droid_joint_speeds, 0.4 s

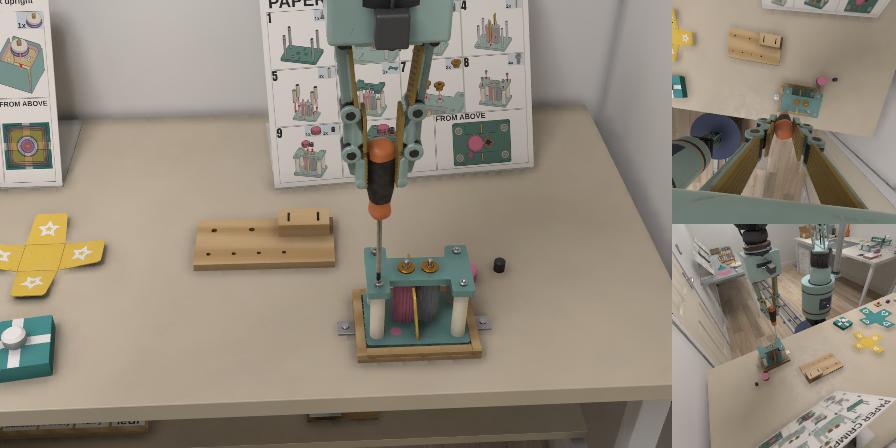R joints 52 26 95 0 58 -53, 493 -595 289, 0 0 -100, 2 -100 0, 31. Torso joints 46. Base. Camera -322 -510 869, 77 -3 -63, -5 -100 0

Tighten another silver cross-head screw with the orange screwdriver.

[0.00, 0.00, 0.00, 0.00, -0.01, -1.51, 0.88, 0.000, 0.000, 0.000, 0.000]
